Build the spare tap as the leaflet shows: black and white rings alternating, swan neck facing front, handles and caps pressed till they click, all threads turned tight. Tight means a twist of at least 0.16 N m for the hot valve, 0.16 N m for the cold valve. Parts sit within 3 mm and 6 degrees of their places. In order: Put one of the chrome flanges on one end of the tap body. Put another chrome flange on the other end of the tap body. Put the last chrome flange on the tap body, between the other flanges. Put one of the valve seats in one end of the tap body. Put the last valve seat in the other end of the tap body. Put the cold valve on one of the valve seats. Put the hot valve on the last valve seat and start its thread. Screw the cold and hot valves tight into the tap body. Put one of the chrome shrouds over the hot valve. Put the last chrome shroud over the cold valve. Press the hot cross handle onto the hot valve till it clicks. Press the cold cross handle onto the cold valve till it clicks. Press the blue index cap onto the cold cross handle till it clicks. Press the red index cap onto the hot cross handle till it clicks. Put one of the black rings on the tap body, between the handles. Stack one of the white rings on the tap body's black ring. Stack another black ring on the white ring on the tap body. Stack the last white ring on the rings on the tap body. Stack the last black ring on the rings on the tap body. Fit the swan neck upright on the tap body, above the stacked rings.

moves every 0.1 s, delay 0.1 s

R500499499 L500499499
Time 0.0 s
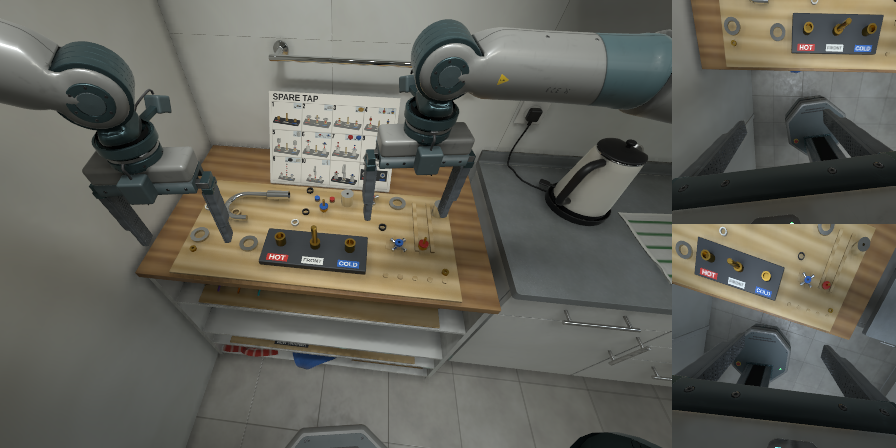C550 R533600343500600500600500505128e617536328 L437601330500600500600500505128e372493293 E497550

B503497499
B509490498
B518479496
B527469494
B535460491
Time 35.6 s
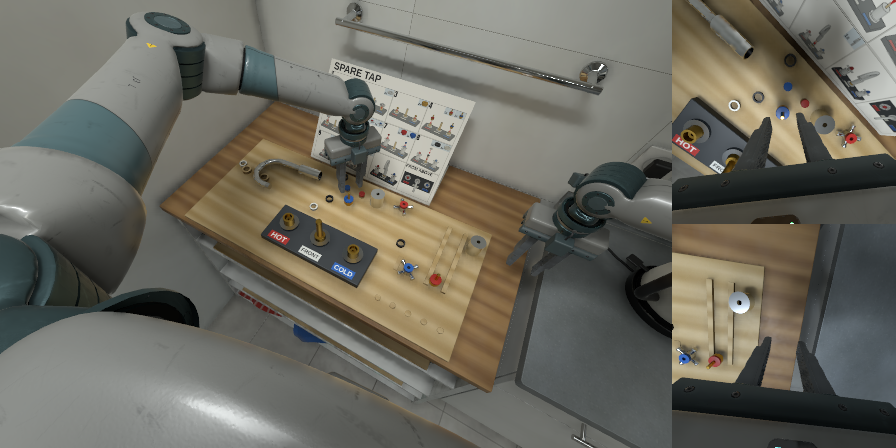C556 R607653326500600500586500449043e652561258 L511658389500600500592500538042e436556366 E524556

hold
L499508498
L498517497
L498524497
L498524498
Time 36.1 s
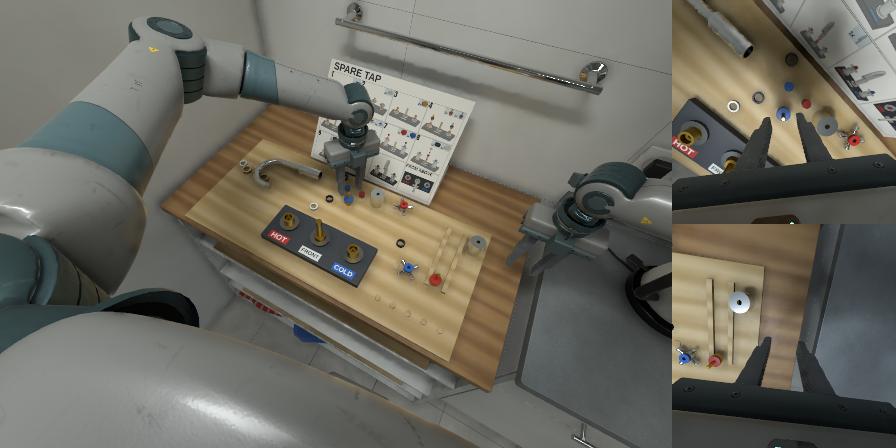C556 R607653326500600500586500449043e652561258 L511663389500600500592500538042e437559366 E524556

L499523499
L499522499
L499519499
L499515499
L499509500
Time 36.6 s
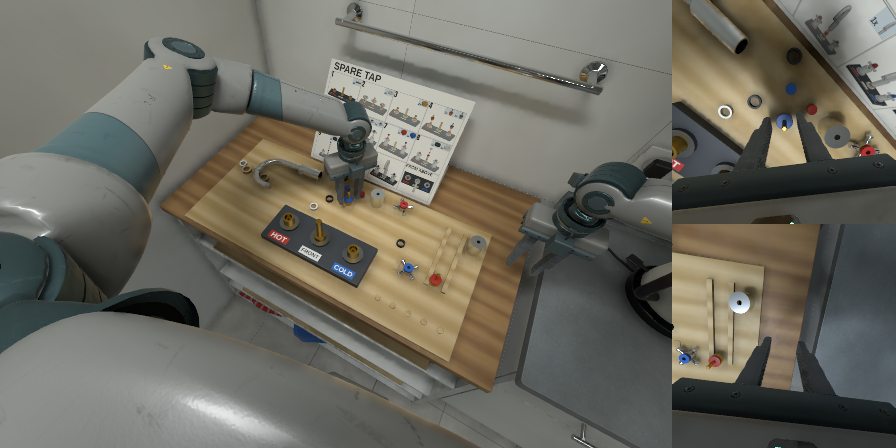C556 R607653326500600500586500449043e652561258 L511672389500600500592500538042e439565365 E524556

hold
L500500499
L500499498500500500472
hold
hold
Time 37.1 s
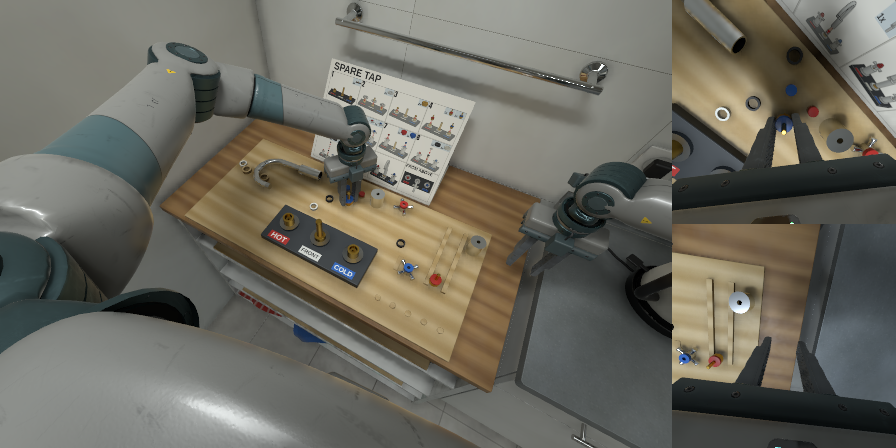C556 R607653326500600500586500449043e652561258 L511674389500600500592500538027e439566365 E524556

hold
L500497499
L500486495e500491502
L500474488e496483503
L500467471e491478503
L501467453
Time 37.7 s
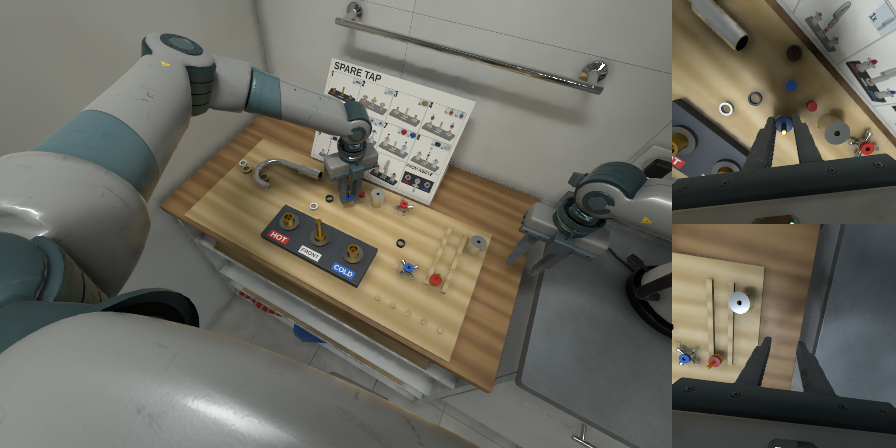C557 R607653326500600500586500449043e652561257 L511667385500600500592500538027e437561365 E524556

L501471440
L501476435499501500500
L501480434
L502485434499501500500e504496501
L502491439e510500501
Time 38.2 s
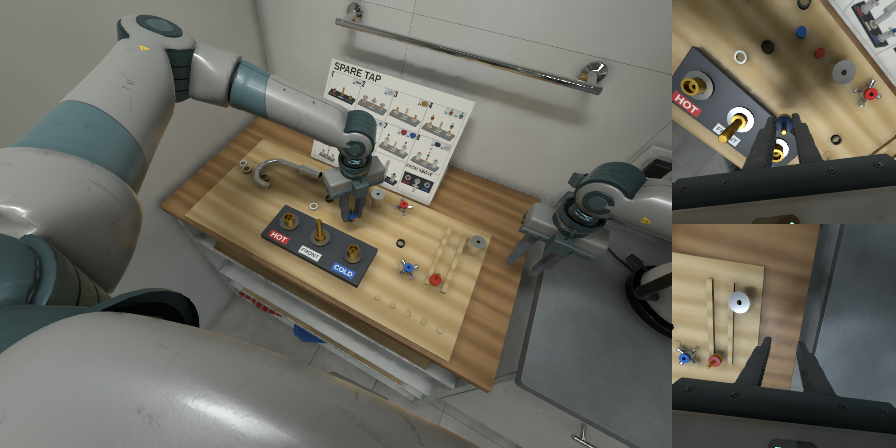C556 R607653326500600500586500449043e652561258 L512657359500600501593500537027e434556366 E524556

L502497447e512504501
L501505462e510510500
L500509476e508512499
L499508488e505509499
L499504495e502503500
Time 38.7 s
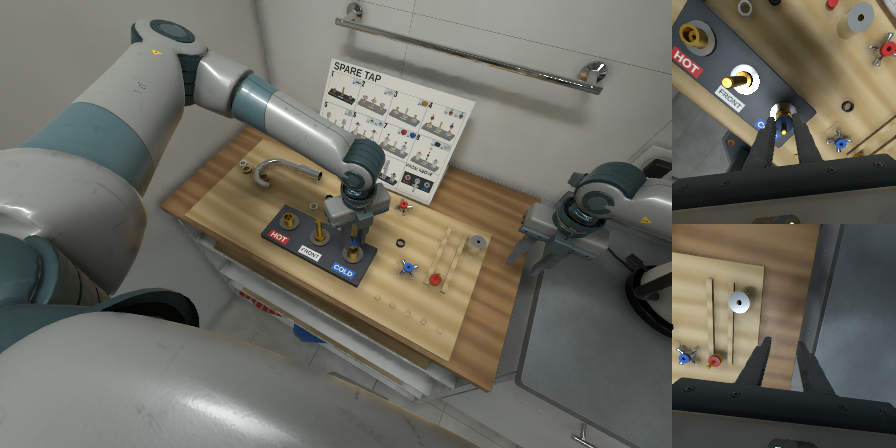C556 R607653326500600500586500449043e652561258 L512659343500600500593500537027e437559366 E524556

hold
hold
hold
L500502500
L500504500500501500500
L500507500
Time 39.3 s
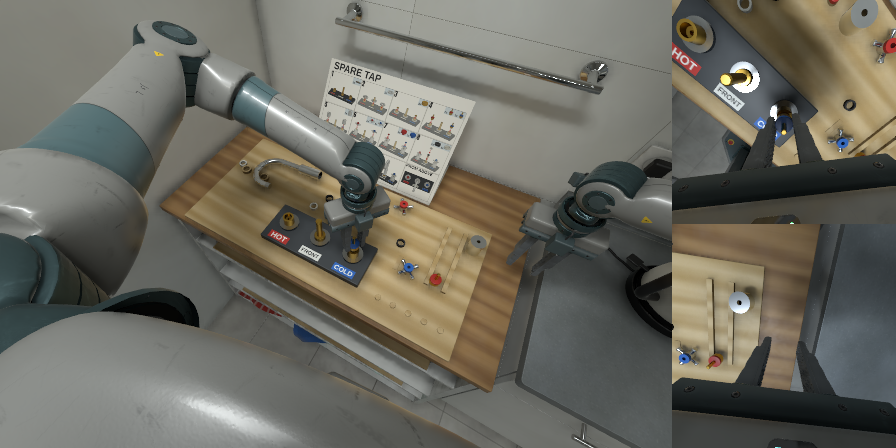C556 R607653326500600500586500449043e652561258 L512659343500600500593500537027e437559366 E524556

L500508499
hold
L499503499
hold
hold
L500500499500500500511
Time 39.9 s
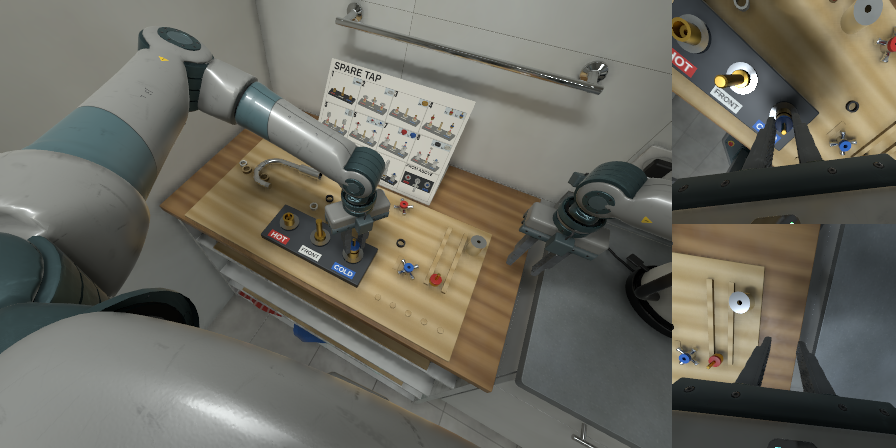C556 R607653326500600500586500449043e652561258 L512662343500600500593500536027e438561366 E524556

hold
hold
hold
L499492499
L499478499
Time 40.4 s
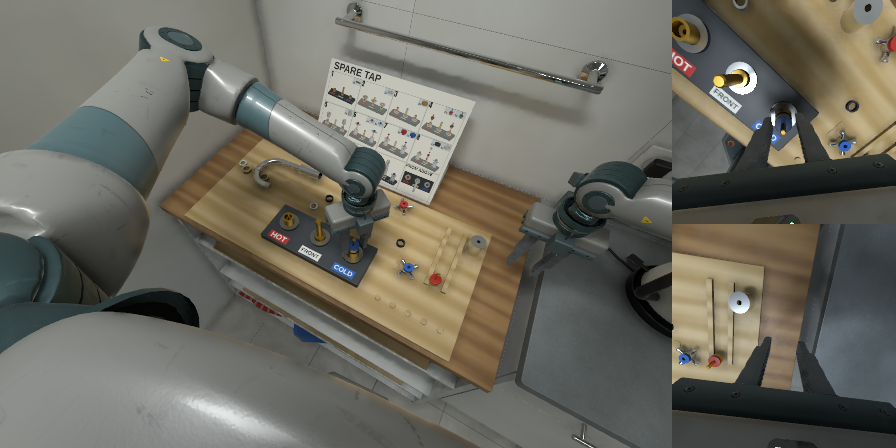C556 R607653326500600500586500449043e652561258 L513662343500600500593500536038e438561366 E524556

L508467497
L523463491
L542471484e544486504
L555483479e561496501
L563495477500500500504e569504497
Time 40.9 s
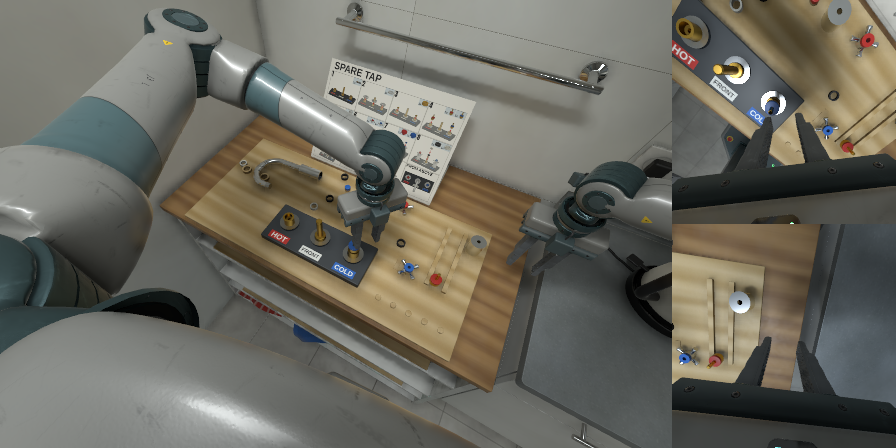C556 R607653326500600500586500449043e653561258 L524650339500600500593500536038e449554367 E524556

L565503476e569509493
L565507476e568511489
L564509476
L559512478
L551514480
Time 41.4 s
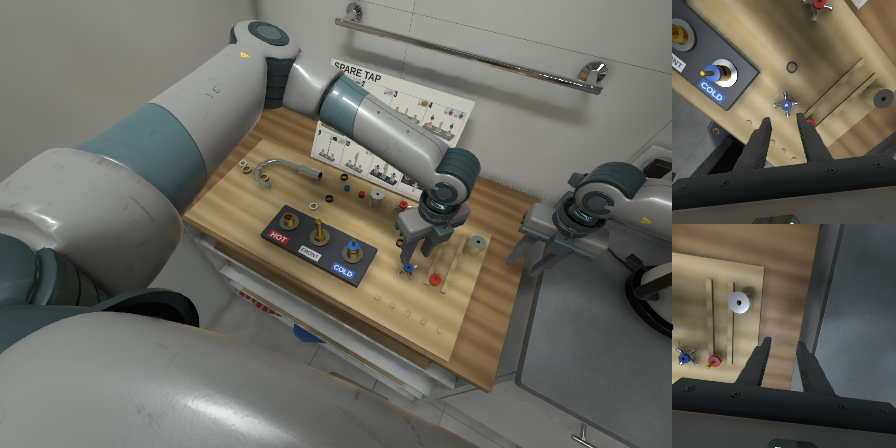C556 R607653326500600500586500449043e652561258 L552653329499600500593501536042e478559362 E524556

L539515485
L525514490
L513512495
hold
L501502499
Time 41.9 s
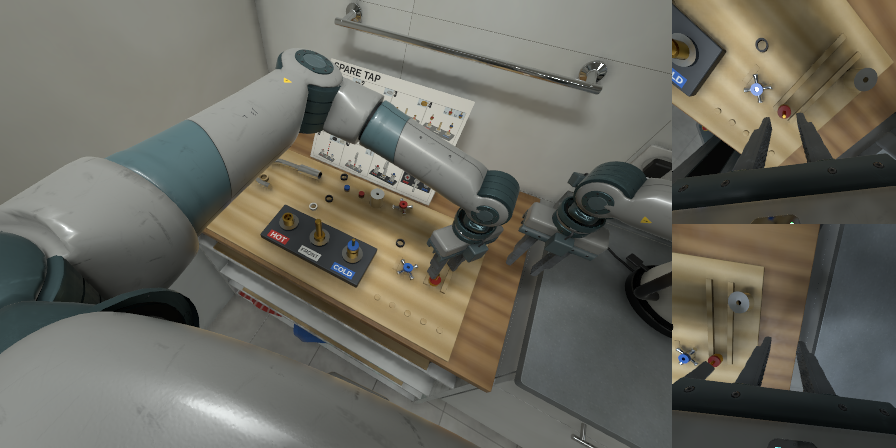C556 R607653326500600500586500449043e652561258 L563659325499600500593501536042e489565357 E524556

hold
hold
L498507500
L498516500e502509497
L497523500e502512496
L498523500
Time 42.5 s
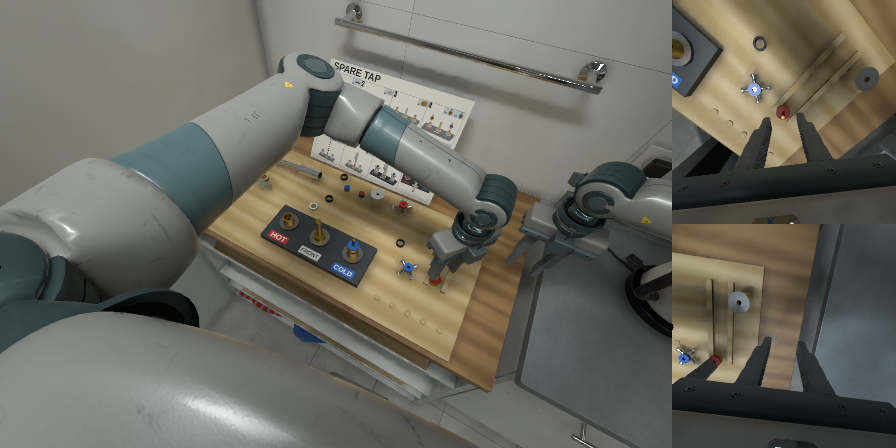C556 R607653326500600500586500449043e652561258 L563662325500600500593500536042e489567357 E524556

L498522500
L499522500
L499519500
L499515499
L498508499
